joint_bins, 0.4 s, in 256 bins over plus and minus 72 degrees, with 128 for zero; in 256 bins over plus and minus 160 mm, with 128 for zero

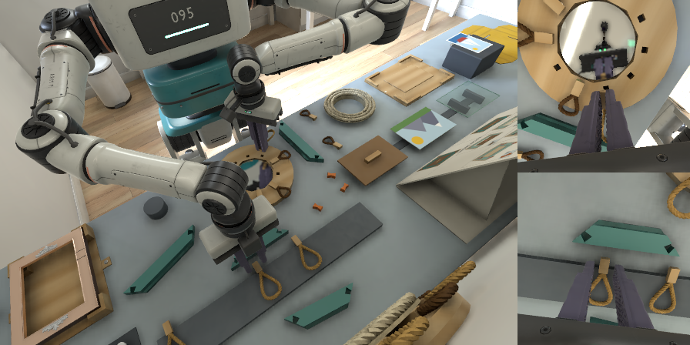R joints 83 11 -89 63 -99 83 -138, 576 -55 852, 8 2 -100, -17 99 0, 27. L joints 85 28 -96 128 -96 89 53, 289 87 862, -3 5 -100, -73 -68 -1, 7. Torso joints 342. Base. Camera 786 -62 1420, -59 15 -79, 39 92 -11

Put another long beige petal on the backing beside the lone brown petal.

128 128 128 128 128 128 128 53 125 128 125 128 124 125 131 11 128 128 128 128
